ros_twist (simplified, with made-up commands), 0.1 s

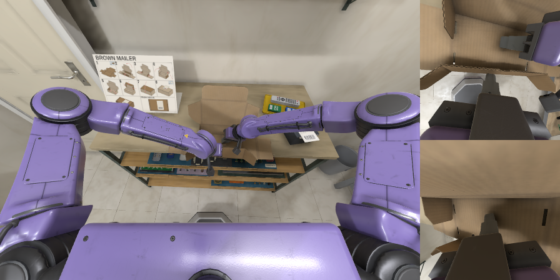R 515 -74 868, 24 42 -87, 7 -91 -42, 0. L 421 -23 910, 33 -23 -92, -15 -97 19, 0. Base. Head 0 57. Camera 116 0 1495, 54 0 -84, 0 -100 0

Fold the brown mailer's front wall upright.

right_twist: {linear: {x: 0.000, y: 0.000, z: 0.000}, angular: {x: 0.00, y: 0.00, z: 0.00}}
right_gripper: {position: 0.000}
left_twist: {linear: {x: -0.055, y: 0.196, z: -0.053}, angular: {x: 0.00, y: 0.35, z: 0.00}}
left_gripper: {position: 0.000}
cmd_vel: {linear: {x: 0.000, y: 0.000}, angular: {z: 0.00}}
head: {pan: 0.00, tilt: 0.00}
